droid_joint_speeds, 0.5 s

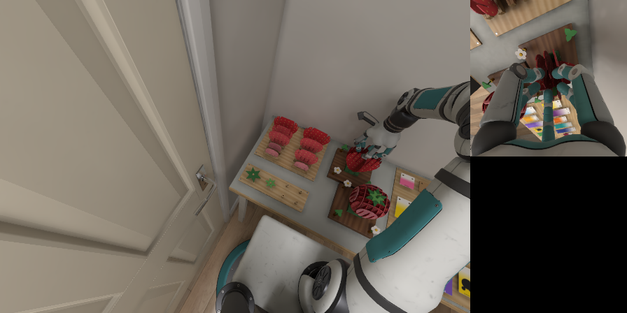R joints 4 31 99 0 50 71, 609 -34 165, -1 0 -100, 26 -97 0, 32, tips 0 -24 146, 23 -8 147, 15 19 146, -14 18 146, -23 -7 147. Torso joints 710. Base. Camera 1 219 831, 44 24 -87, 48 -88 0

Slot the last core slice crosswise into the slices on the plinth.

[-0.03, -0.03, -0.01, 0.00, 0.04, 0.03, 0.88, 0.000, 0.014, -0.003, -0.018, 0.007, -0.008, -0.010, -0.014, -0.007, 0.010, -0.015, -0.006, 0.018, 0.005, -0.008, 0.000, 0.000, 0.000, 0.000]
